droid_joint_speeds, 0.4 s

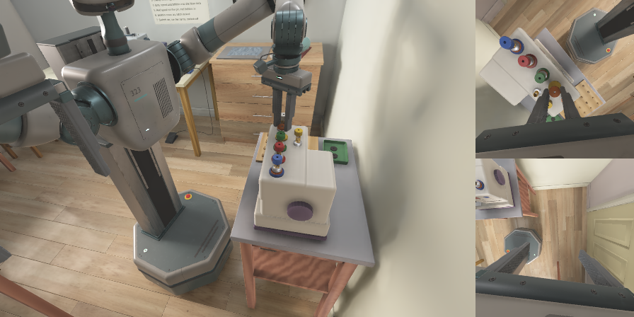R joints -3 123 30 107 -50 102 -149, 404 -447 472, 0 0 -100, 0 -100 0, 128. L joints 121 25 -106 105 -64 81 143, 548 77 300, 0 0 -100, -94 35 0, 29. Torso joints 625. Base. Camera 710 -507 693, -37 66 -66, 90 43 -7

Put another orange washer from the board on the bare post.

[0.00, 0.00, 0.00, 0.00, 0.00, 0.00, 0.00, 0.00, -0.08, 0.00, -0.05, 0.06, -0.09, -0.08, 0.05, 0.82, 0.000, 0.000, 0.000, 0.000]
